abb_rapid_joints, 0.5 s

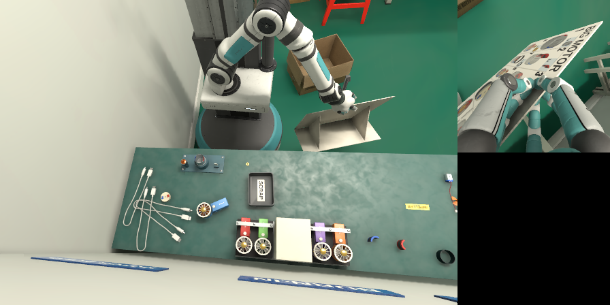R joints -80 29 117 82 25 -12, 57 588 629, -33 52 -79, 93 34 -16, 11, tips 0 -11 145, 10 -2 147, 8 14 147, -7 12 148, -11 -4 147. Torso joints 388. Base. Camera 775 255 1681, -36 -18 -92, -16 98 -13
MoveAbsJ [-80.2,29.3,117.1,82.5,24.6,-12.2], vmax, fine, tool0;
g_MoveTo 10.6;
Set_thumb [0.0,-10.5,144.8];
Set_index [9.6,-2.0,146.7];
Set_middle [8.0,13.5,146.5];
Set_ring [-6.8,11.9,147.7];
Set_little [-10.9,-3.7,146.9];
Set_torso [388.2];
Set_base [0.0,0.0,0.0];

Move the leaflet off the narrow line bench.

MoveAbsJ [-79.9,43.2,113.9,103.2,26.6,-34.6], vmax, fine, tool0;
g_MoveTo 0.0;
Set_thumb [0.0,-9.2,143.9];
Set_index [6.5,2.0,144.5];
Set_middle [6.3,8.9,144.3];
Set_ring [-3.7,5.3,144.5];
Set_little [-6.0,-0.5,143.9];
Set_base [0.0,0.1,0.0];
